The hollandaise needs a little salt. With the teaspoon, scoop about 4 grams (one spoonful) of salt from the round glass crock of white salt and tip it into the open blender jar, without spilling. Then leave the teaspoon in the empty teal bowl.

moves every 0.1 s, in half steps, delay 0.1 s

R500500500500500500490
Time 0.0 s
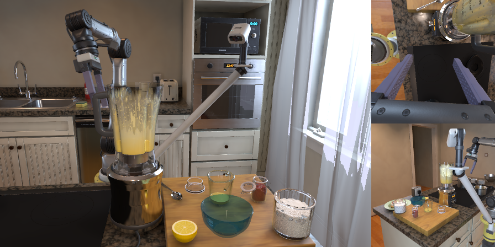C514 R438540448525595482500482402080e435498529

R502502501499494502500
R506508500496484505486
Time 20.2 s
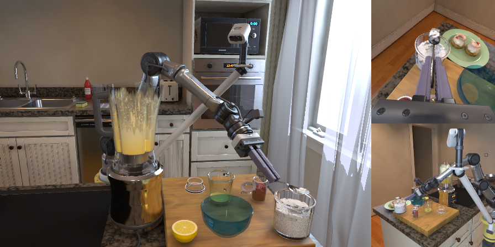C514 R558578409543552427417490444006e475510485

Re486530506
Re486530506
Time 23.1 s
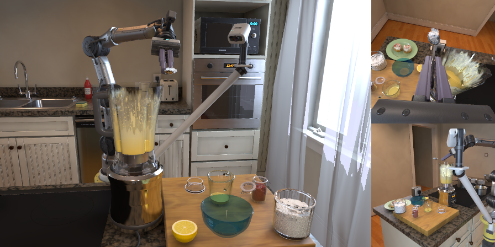C514 R483511431506549413401491488006e414497515

R440500520507514498500
R451502517507516492500
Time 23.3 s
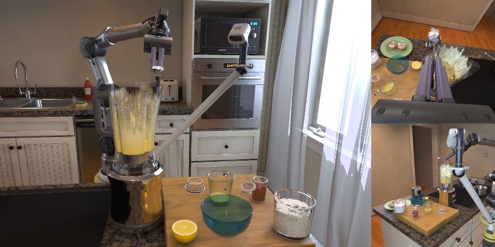C514 R478511433503550414401491492006e411498517

R464502515506518485500
R478502510505522474500
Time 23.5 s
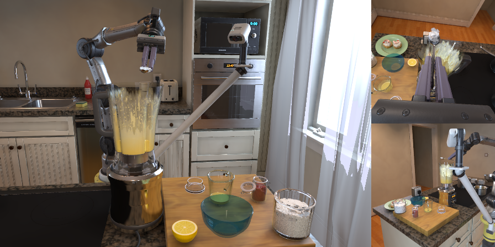C514 R473512435500552415400496498006e409499518

R492502506504524466500
R504502501502528459500
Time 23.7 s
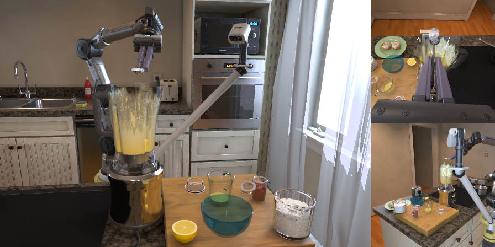C514 R471512436498554416400507506006e409499518

R511500497503530455500
R514498496501530452500
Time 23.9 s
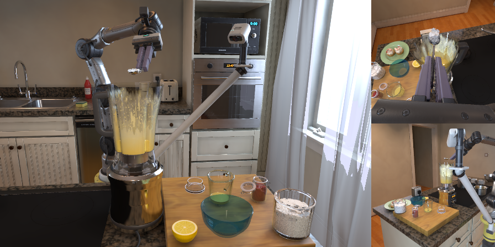C514 R472512436498556417406527520006e410498518

R514498496501530452500
R514496496501530452500
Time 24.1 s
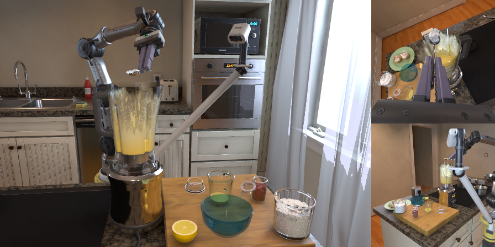C514 R473512435499556417415543531006e411498517

R512496495501532452500
R510494495502532451500
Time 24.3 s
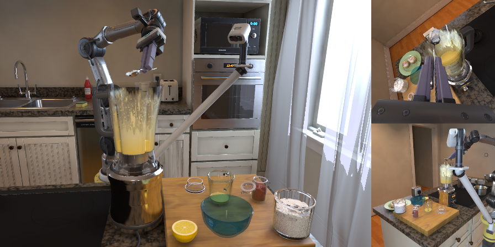C514 R474511435499557418425554538006e413498517

R508492494502530451500
R506492493501530452500
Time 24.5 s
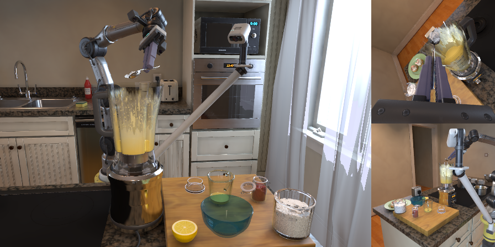C514 R475510434500558418441566547006e414498516

R507492492501530452500
R505492491501530452500
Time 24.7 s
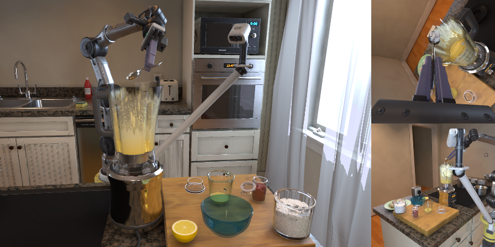C514 R476510433501558419460575553006e415498516

R502492492501528454500
R502492494500524463500
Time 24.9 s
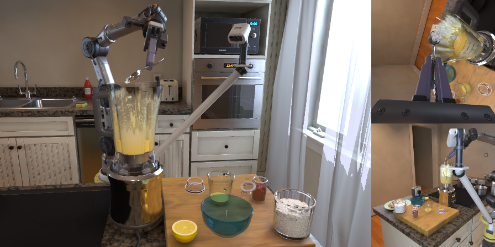C514 R477509432502558419480580557006e415498517

R499494496500520471500
R499496496500514479500
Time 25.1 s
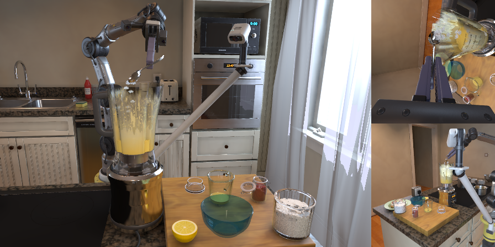C514 R477508432503558419496581558006e415498517

R499498498500508485500
hold
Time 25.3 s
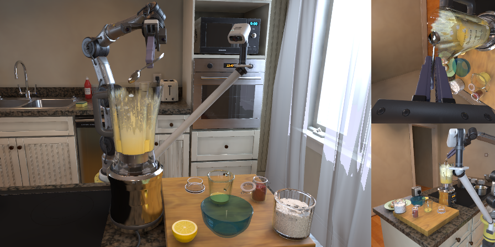C514 R476508431504558418504581558006e415498517

R500500500
hold
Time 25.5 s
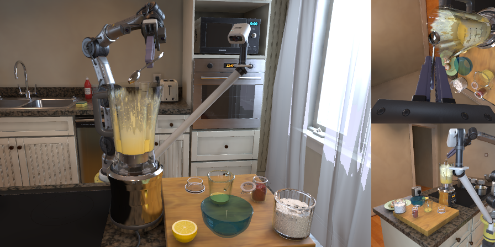C514 R476508431504558419506581558006e415498517

hold
hold
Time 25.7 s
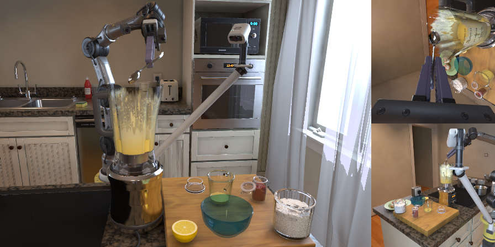C514 R476508431504558419506581558006e415498517

R500500500500502500500
hold
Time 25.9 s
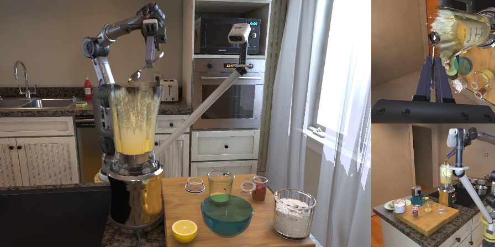C514 R476508431504558419506581558006e415498517

R502500501500500500500
hold
